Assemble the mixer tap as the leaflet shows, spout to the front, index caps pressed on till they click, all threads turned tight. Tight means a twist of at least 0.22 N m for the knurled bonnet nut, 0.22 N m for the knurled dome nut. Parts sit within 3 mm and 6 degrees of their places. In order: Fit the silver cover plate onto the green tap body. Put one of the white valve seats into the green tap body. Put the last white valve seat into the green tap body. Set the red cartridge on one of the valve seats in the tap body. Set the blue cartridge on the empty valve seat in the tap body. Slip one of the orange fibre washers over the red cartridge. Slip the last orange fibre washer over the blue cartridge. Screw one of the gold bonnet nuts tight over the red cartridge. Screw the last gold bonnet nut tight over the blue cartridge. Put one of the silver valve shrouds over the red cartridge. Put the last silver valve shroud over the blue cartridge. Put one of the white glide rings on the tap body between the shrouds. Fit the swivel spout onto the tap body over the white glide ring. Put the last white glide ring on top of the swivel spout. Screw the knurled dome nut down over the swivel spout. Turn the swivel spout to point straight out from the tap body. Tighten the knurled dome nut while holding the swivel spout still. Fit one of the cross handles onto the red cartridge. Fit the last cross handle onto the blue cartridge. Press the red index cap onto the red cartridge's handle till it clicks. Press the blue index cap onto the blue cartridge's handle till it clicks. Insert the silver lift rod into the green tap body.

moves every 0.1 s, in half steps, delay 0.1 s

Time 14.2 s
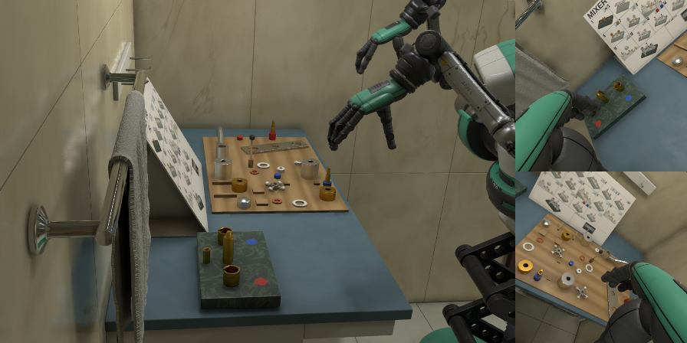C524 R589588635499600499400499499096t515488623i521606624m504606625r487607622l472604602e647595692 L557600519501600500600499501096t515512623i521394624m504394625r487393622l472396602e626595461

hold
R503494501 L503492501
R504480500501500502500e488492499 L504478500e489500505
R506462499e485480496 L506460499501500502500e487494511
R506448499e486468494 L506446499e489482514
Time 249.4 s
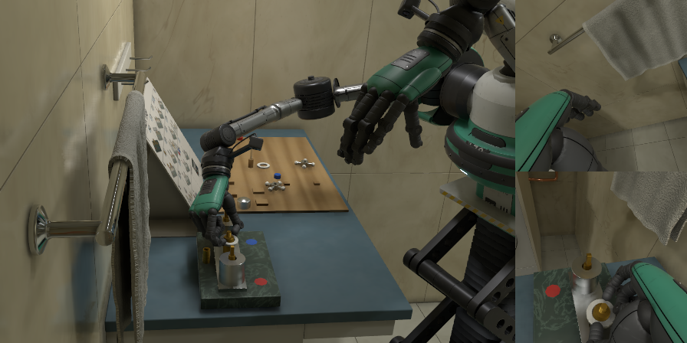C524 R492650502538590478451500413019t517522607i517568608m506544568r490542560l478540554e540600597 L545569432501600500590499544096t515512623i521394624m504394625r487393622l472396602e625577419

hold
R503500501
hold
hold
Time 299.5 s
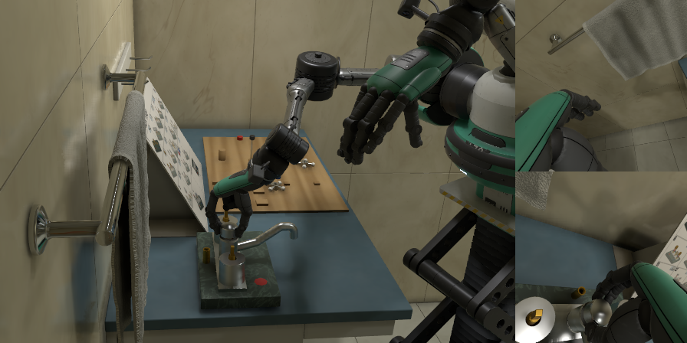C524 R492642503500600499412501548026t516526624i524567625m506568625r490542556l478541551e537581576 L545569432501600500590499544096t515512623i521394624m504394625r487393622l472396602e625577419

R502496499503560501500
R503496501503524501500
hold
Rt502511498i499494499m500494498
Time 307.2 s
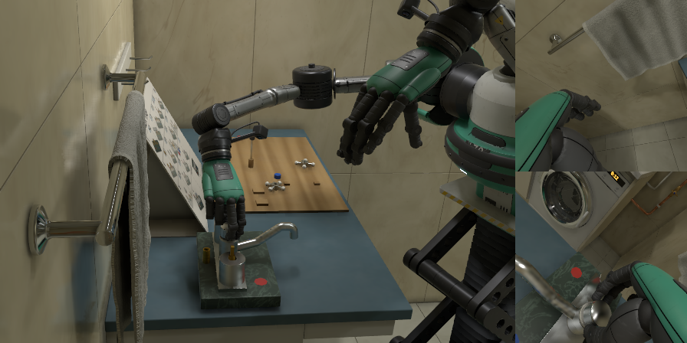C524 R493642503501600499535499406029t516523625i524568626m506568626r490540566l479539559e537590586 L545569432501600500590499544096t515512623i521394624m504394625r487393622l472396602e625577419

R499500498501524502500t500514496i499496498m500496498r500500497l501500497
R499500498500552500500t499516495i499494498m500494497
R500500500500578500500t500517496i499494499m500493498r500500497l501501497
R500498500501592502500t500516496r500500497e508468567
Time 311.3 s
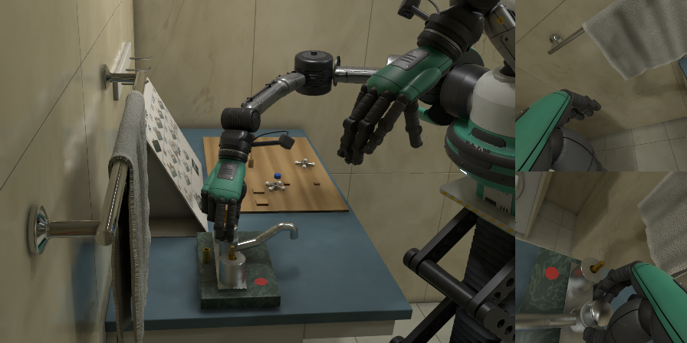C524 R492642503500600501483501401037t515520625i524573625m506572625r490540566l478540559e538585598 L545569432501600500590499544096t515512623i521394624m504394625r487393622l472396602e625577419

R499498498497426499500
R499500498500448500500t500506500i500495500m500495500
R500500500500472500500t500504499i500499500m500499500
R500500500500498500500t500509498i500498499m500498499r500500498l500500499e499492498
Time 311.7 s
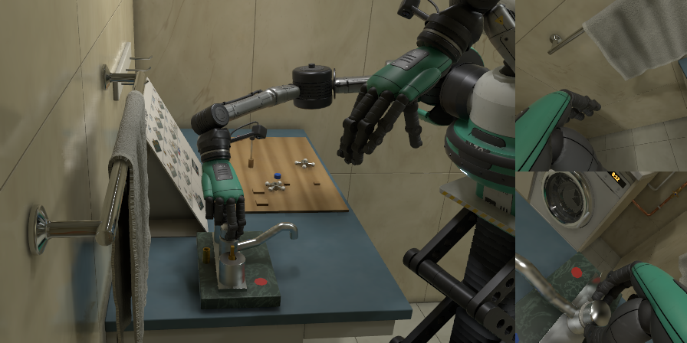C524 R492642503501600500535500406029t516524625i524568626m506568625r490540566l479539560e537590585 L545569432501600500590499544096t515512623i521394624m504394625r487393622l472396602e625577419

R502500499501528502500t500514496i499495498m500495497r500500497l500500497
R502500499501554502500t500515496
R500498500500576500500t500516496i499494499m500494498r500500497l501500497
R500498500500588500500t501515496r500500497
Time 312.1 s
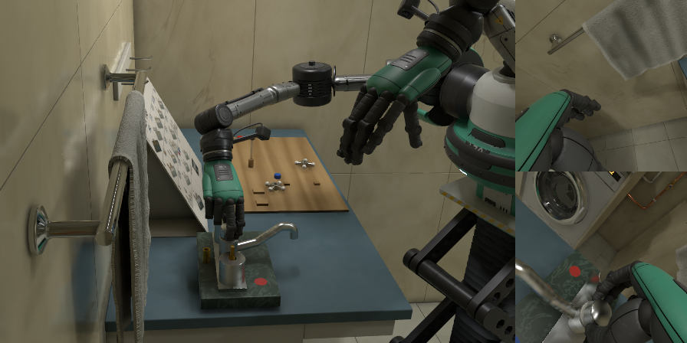C524 R492642503500600500520500402027t515525624i523567625m506568624r490540563l479539557e537589590 L544569432501600500590499544096t515512623i521394624m504394625r487393622l472396602e625577419

R502498499500588500500l501501498e507460548
R502498499498586501500m500493498r500500497l500500498
R502500499500584500500
R502500499500584500500t502514497r500501497l500500498
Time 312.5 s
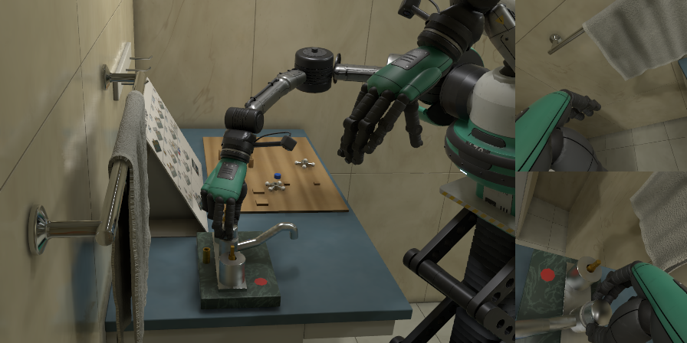C524 R492642503500600500460500408026t515526624i524567625m506568625r491540560l479539554e539582600 L545569432501600500590499544096t515512623i521394624m504394625r487393622l472396602e625577419

R502500499501586502500
R500498500503594501500
R500498500502602499500t503514496r499501499l500501499
R500498500503606501500
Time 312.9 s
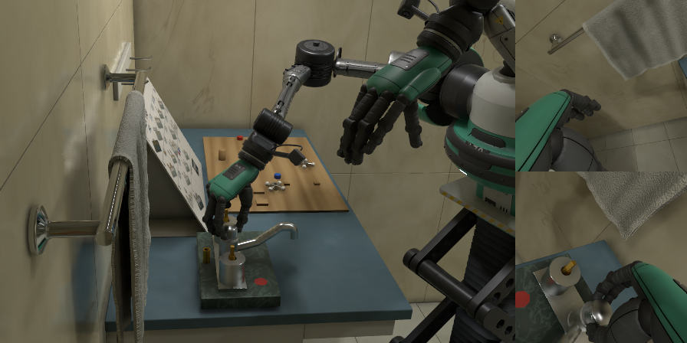C524 R492642503500600500414500449026t515527624i524567625m506568625r491541558l479539552e538578597 L545569432501600500590499544096t515512623i521394624m504394625r487393622l472396602e625577419

R501498502503606501500
R501498502503606501500i499493498m500492497r500501499l500501499e500502402
R499498503503606501500
R498496501503606501500
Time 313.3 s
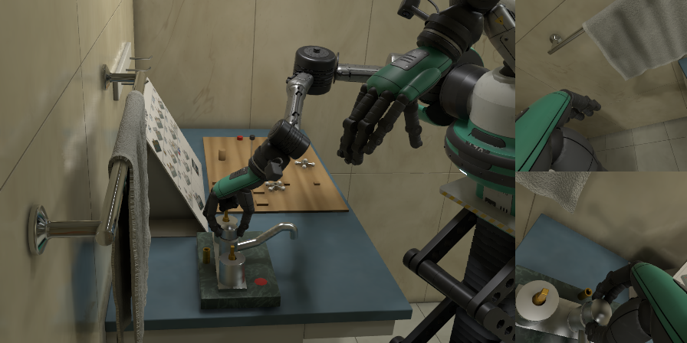C524 R492642502500600499402500521026t516526624i524567625m506568625r490542557l478541552e537579581 L545569432501600500590499544096t515512623i521394624m504394625r487393622l472396602e625577419

R501496502502598499500
R503496501502560499500
hold
hold
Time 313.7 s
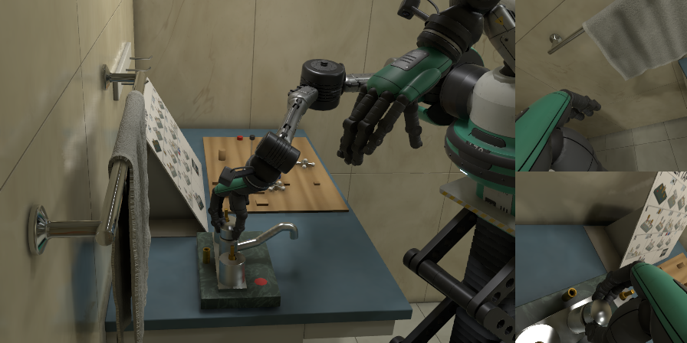C524 R492642503500600500434500575026t516526624i524567625m506568625r490542556l478541551e540583563 L544569432501600500590499544096t515512623i521394624m504394625r487393622l472396602e625577419

hold
Rt501509498i499496499m500496499
R501496502500498500500t500503500i500499500m500499500
R503496501500488500500t500499500i500501500m500501500
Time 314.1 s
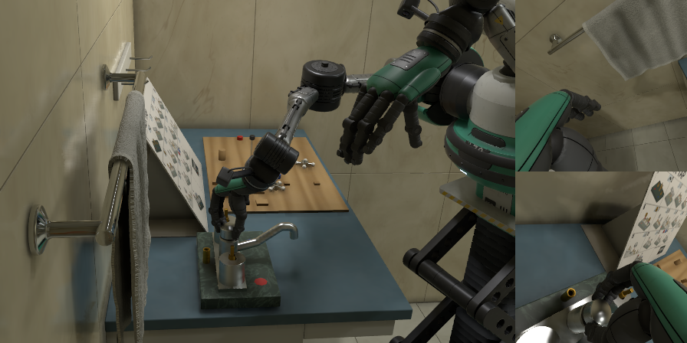C524 R492642503500600500434500575026t516526624i524567625m506568625r490542556l478541551e540583563 L544569432501600500590499544096t515512623i521394624m504394625r487393622l472396602e625577419

R503498501500474500500t500499500i500501500m500501500
R501500502500444500500t499498500i500502500m500502500e488482553
R500500500500418500500t499497500i500502500m500502500
R503500501499404498500t500497500i500503500m500503500
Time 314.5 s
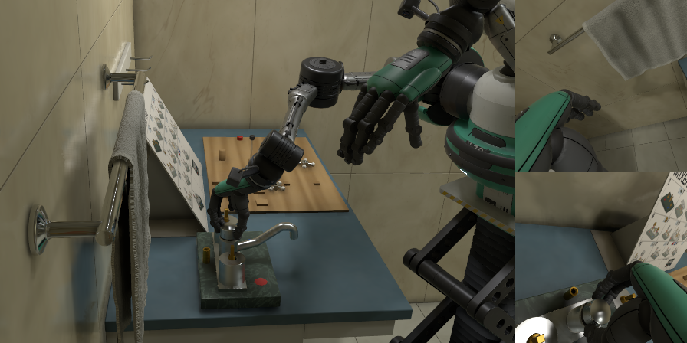C524 R492642503500600500420500560031t516524625i524569625m506570625r490542556l478541551e538581568 L545569432501600500590499544096t515512623i521394624m504394625r487393622l472396602e625577419

R503500501499400498500r500500501l500500501e495488596
R501500502499398498500t500499500r500500503l500500503
R503500501499398498500i500501500r500499503l500499503
R503500501497398499500t499500500r500498506l501498505e508502576
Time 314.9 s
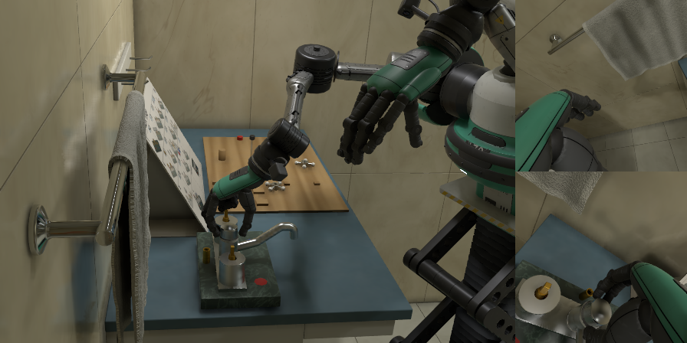C524 R492642503500600501400500494036t516521625i524572625m506573625r490542557l478541552e537579587 L545569432501600500590499544096t515512623i521394624m504394625r487393622l472396602e625577419

R501500502497400499500l500499503
R500498500497406499500r500499505l500500503
R498498501497412499500r500500502l500500502
R498498501497416499500r500500502
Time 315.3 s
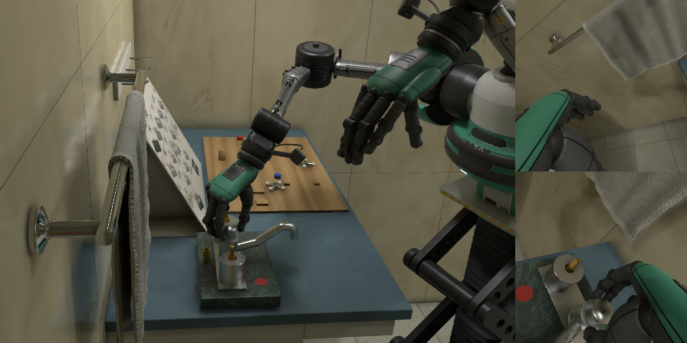C524 R493642503500600501428501430037t515521625i524573625m506573625r490540564l478540557e539580599 L545569432501600500590499544096t515512623i521394624m504394625r487393622l472396602e625577419

R498500501497416499500l501500501
R497500499499414498500r500500501l501500501
R497500499499408498500
R499498498499408498500t500504500i500496500m500496500
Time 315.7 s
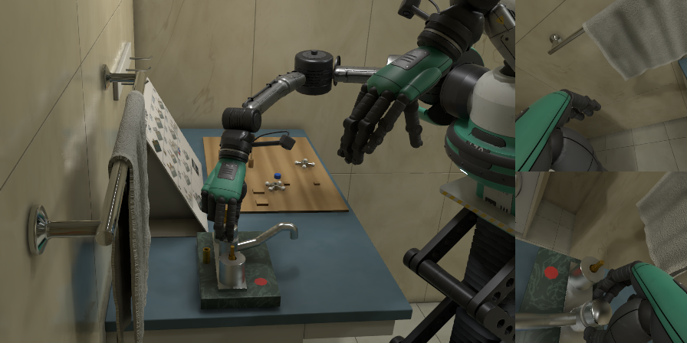C524 R492642503499600501481501402037t515521625i524573625m506573625r490540566l479540559e538585598 L545569432501600500590499544096t515512623i521394624m504394625r487393622l472396602e625577419

R502498499497424499500t500506500i500495500m500495500e492514433
R502498499499446498500i500495500m500495500
R500500500500470500500t500502500i500499500m500499500
R500500500500494500500t500506498i499499499m500498498r500500499
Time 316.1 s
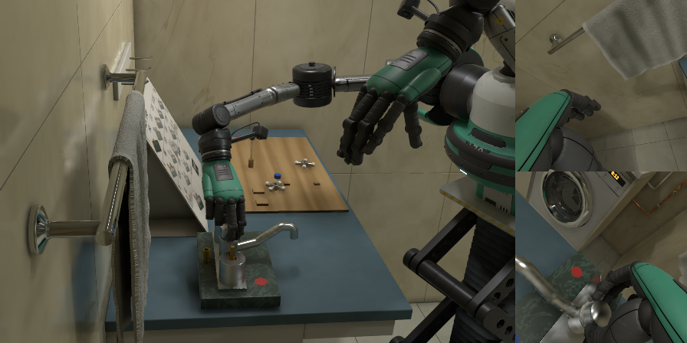C524 R492642503500600500535500406029t516524625i524568625m506569626r490540566l479540559e537589586 L545569432501600500590499544096t515512623i521394624m504394625r487393622l472396602e625577419

R500500500500524500500t500512497i499496499m500496498r500500497l500500497
R500500500500552500500
R500500500501574502500t500509498i500498499r500500497e504480569
R502500499501588502500r500500497l501501498
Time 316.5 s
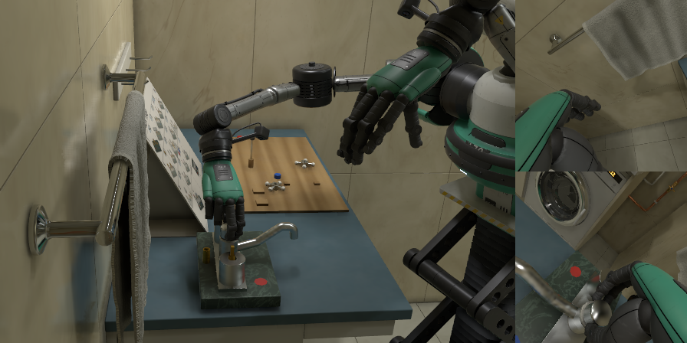C524 R492642503500600500522500402027t516525624i523567625m506568625r490540563l479540557e537589589 L545569432501600500590499544096t515512623i521394624m504394625r487393622l472396602e625577419

R502500499500590500500i500497499l501501498
R502500499498586501500t501510498m500495499r500500497l500501498
R502500499500584500500t502512497i499496499m500494498l500500498
R502500499500584500500r500501497l500500498
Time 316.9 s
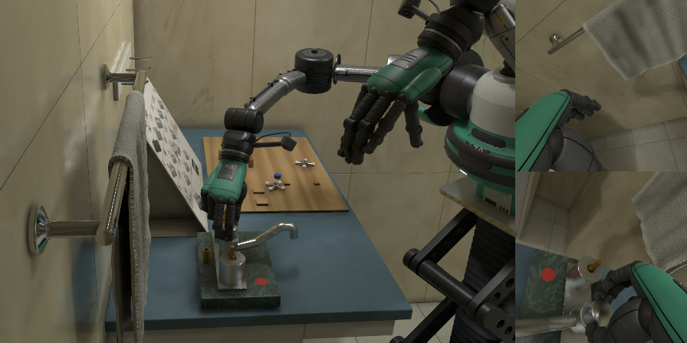C524 R492642503500600500461500408027t515526624i524567624m506569625r490540560l479541554e539582600 L545569432501600500590499544096t515512623i521394624m504394625r487393622l472396602e625577419

R500500500500586500500t502513497i499494499m499492498l500501498
R501500502500592500500
R501498502503600501500r499501499l500501499
R500498500503606501500e491494427
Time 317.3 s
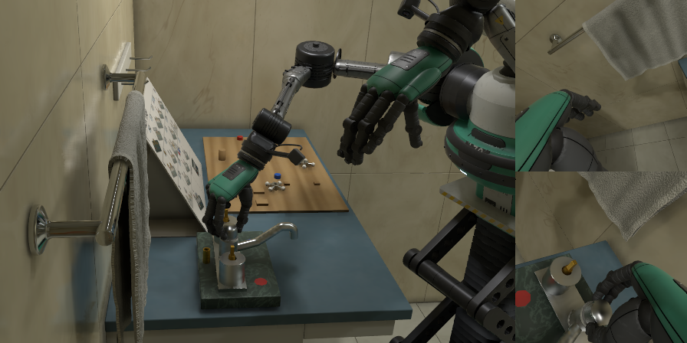C524 R492642503500600499415500447026t515527624i524567625m506569625r491541557l479541552e538579597 L545569432501600500590499544096t515512623i521394624m504394625r487393622l472396602e625577419

R498498501503608501500
R499498503503606501500r500501499e499500401
R501498502503606501500
R501498502503606501500
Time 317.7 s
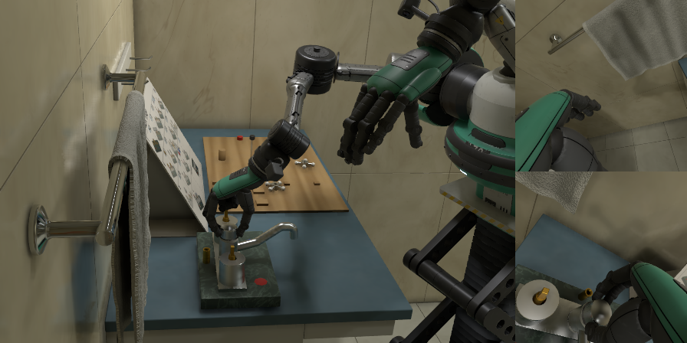C524 R492642502500600499402500519026t516526624i524567625m506568625r490542557l478542551e537579581 L545569432501600500590499544096t515512623i521394624m504394625r487393622l472396602e625577419

R501498502502598499500
R501496502502562499500e514508438
R503496501501524502500
R503496501501504502500
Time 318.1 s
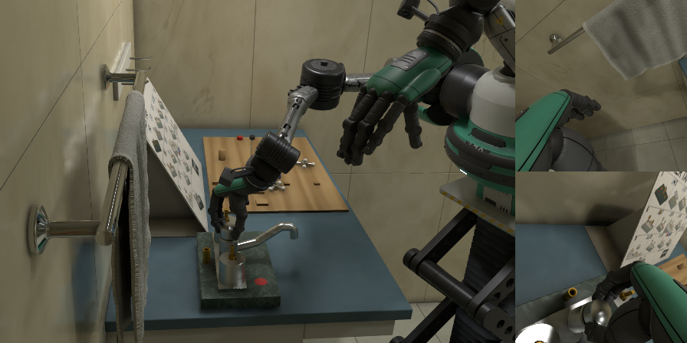C524 R492642503500600500433500574026t516526624i524567625m506568625r490542556l478542551e540582563 L544569432501600500590499544096t515512623i521394624m504394625r487393622l472396602e625577419

hold
hold
Rt500510498i499495499m500495498
R501498502500496500500t500503499i500498499m500498499
R501498502500486500500t500499500i500501500m500501500
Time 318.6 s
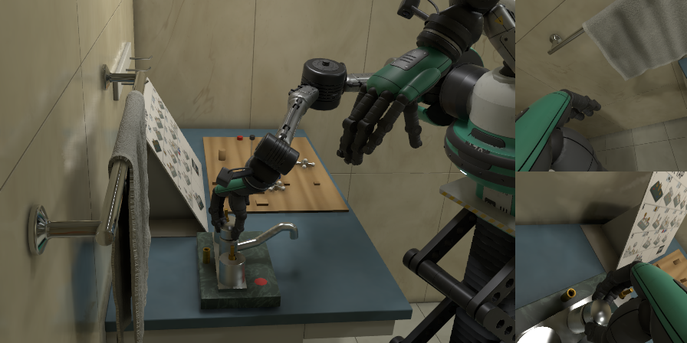C524 R492642503500600500435500576027t516526624i524567625m506568625r490542556l478542551e540582562 L544569432501600500590499544096t515512623i521394624m504394625r487393622l472396602e625577419

R501498502500474500500t500499500m500501500
R503498501499444498500t500499500i500502500m500502500
R501500502499416498500t499498500i500502500m500503500
R501500502499402498500t499497500i500503500m500503500e489480592
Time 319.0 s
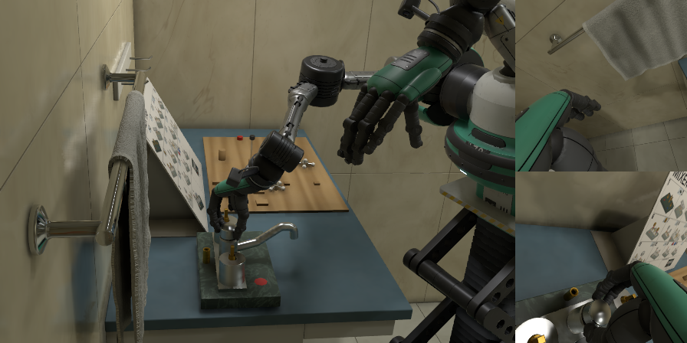C524 R492642503500600500420500560030t517524624i524569625m506570625r490542556l478542551e538581568 L545569432501600500590499544096t515512623i521394624m504394625r487393622l472396602e625577419

R503500501499400498500
R503500501499400498500m500501500r500500503l500498502
R503500501497398499500t499499500i500501500r500499504l500499503e505500589
R502500499497398499500r500497504l501498506
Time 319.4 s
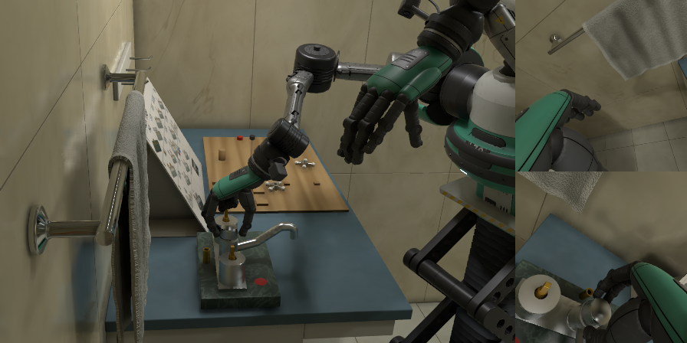C524 R492642503501600501400501494036t516521624i524572625m506573625r490542557l478541552e537578587 L545569432501600500590499544096t515512623i521394624m504394625r487393622l472396602e625577419

R502498499497400499500r500499505
R500500500497406499500r500499505l500500503
R498498501497412499500r500501503l500500502
R498498501497414499500r500500502
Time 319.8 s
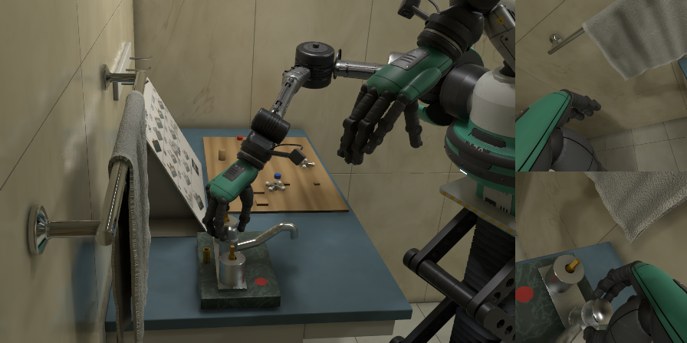C524 R493642503500600501428501430037t516521624i524573625m506573625r490540563l479540558e539580599 L545569432501600500590499544096t515512623i521394624m504394625r487393622l472396602e625577419

R497498499497416499500
R497498499497414499500r500500501l500500501
R499498498497408499500
R500500500497408499500t500504500i500497500m501496500
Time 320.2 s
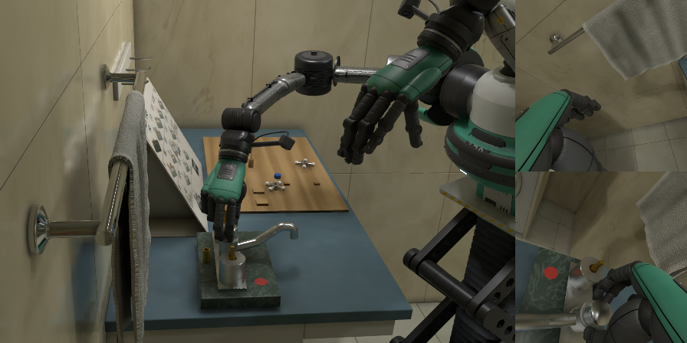C524 R492642503500600501481501402037t515521624i524573625m506573625r490540565l479539559e538586598 L545569432501600500590499544096t515512623i521394624m504394625r487393622l472396602e625577419

R502500499499424498500t500505500i500496500m501495500
R502498499500446500500t500505500i500496500m500495500
R500498500500470500500t499500500i500496500m500496500
R499498498500494500500t499503499i499500500m500498499
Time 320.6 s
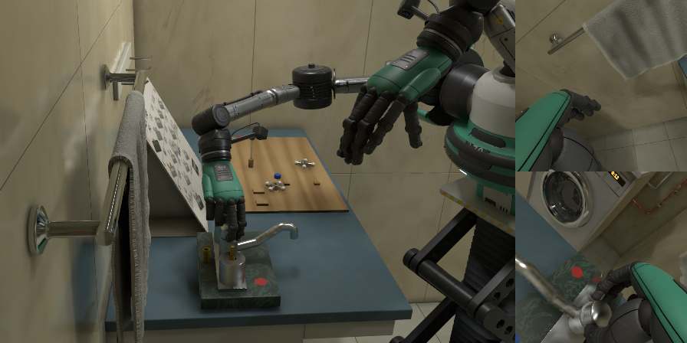C524 R493642503500600500535500406030t516523625i524569625m507568626r490540566l478540559e537590586 L544569432501600500590499544096t515512623i521394624m504394625r487393622l472396602e625577419

R499500498501524502500t499509498i499498499m500497498r500500498l501500498
R500500500501552502500t500516497i499496499m500495498r500500497
R501500502501576502500t500516496i500495499r500500497l501500497
R501498502500590500500m499493498r500500497e506472568
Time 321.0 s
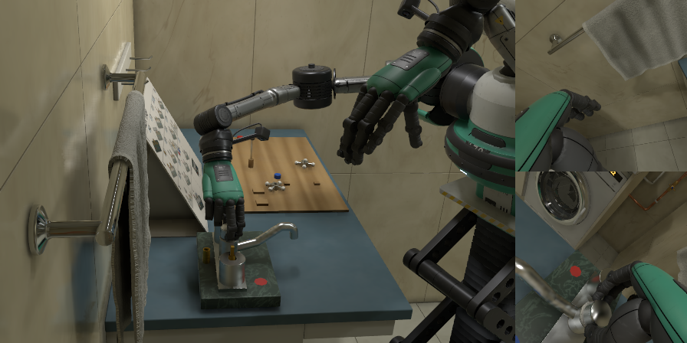C524 R492642503500600500522500402028t515524624i523567625m507567625r490540564l479540558e538590589 L545569432501600500590499544096t515512623i521394624m504394625r487393622l472396602e625577419

R502500499498592501500i499494499r500500497l500500498
R502500499498588501500t502513497r500500497l500500498
R502500499500586500500r500500497l500500498
R500500500500588500500
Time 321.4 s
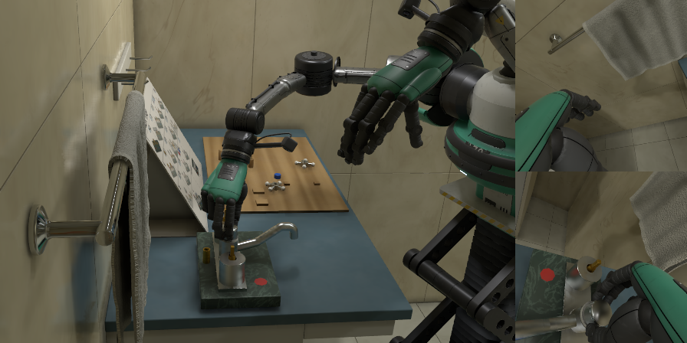C524 R492642503500600500460500408027t515526624i523567625m506568625r490540560l479540555e539584600 L545569432501600500590499544096t515512623i521394624m504394625r487393622l472396602e625577419

R501500502500592500500r500501497l500501498
R501500502500600500500
R500500500502604499500
R500498500503606501500t502513497m500491497r499501499l500501498
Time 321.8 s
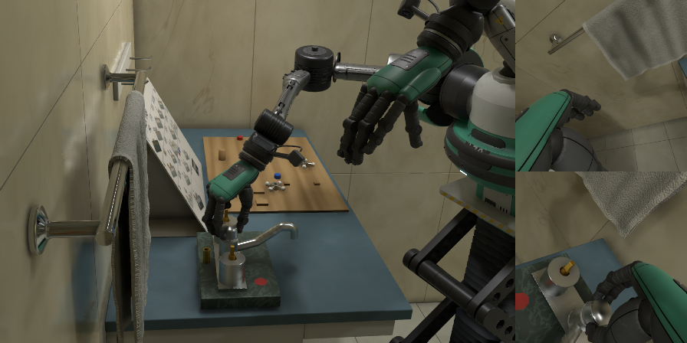C524 R492642503500600499412500452027t515526624i523567625m506568625r490541557l479541553e538582597 L545569432501600500590499544096t515512623i521394624m504394625r487393622l472396602e624577419

R501498502503606501500e495500411
R501498502503606501500
R501498502503606501500m500492498r500502499
R501498502502606499500e514512396
